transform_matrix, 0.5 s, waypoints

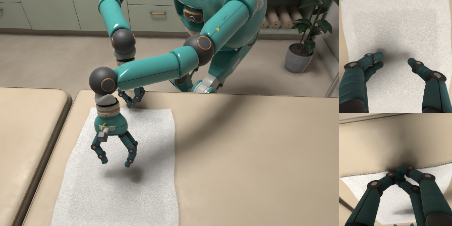R 587 147 681, 11 12 -99, -66 75 2, 0, tips 0 10 138, 12 10 143, -12 -6 142. L 773 338 719, 22 31 -92, 67 -74 -9, 53, tips 0 36 146, 12 -35 147, -12 -35 147. Camera 938 759 1379, -44 -51 -74, -75 67 -1
right matrix: -0.744 -0.660 0.106 0.587 -0.648 0.751 0.123 0.147 -0.161 0.022 -0.987 0.681; gripper: 0.000; thumb: 0.000 0.010 0.138; index: 0.012 0.010 0.143; middle: -0.012 -0.006 0.142
left matrix: 0.711 0.666 0.223 0.773 0.596 -0.740 0.311 0.338 0.372 -0.088 -0.924 0.719; gripper: 0.053; thumb: 0.000 0.036 0.146; index: 0.012 -0.035 0.147; middle: -0.012 -0.035 0.147

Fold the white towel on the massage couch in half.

right matrix: -0.749 -0.654 0.101 0.588 -0.643 0.756 0.123 0.148 -0.157 0.028 -0.987 0.695; gripper: 0.035; thumb: 0.000 -0.029 0.145; index: 0.012 0.032 0.147; middle: -0.012 0.026 0.148
left matrix: 0.712 0.666 0.224 0.773 0.596 -0.741 0.311 0.338 0.372 -0.088 -0.924 0.719; gripper: 0.054
